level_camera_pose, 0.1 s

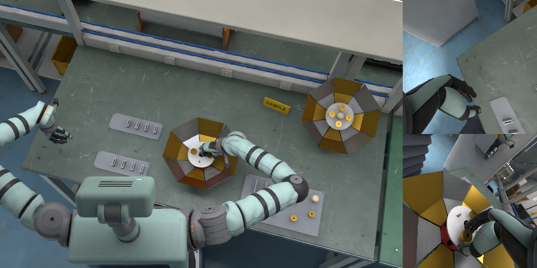R 12 1608 631, 2 100 0, -92 2 38, 29, tips 13 18 105, 20 60 105, 6 60 105. L -542 1501 662, 59 80 -1, 80 -59 15, 16, tips 13 -25 105, 20 -54 105, 6 -54 106. Base. Camera 1718, -1 91 41, 100 1 0
R503902408502600500408502538029t500500500i500500500m500500500 L364875416559580499580441515016t500500500i500500500m500500500 B500500500

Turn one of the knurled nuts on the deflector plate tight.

R503902408500600500400500493029t500499499 L364875416559580499580441515017i500501500
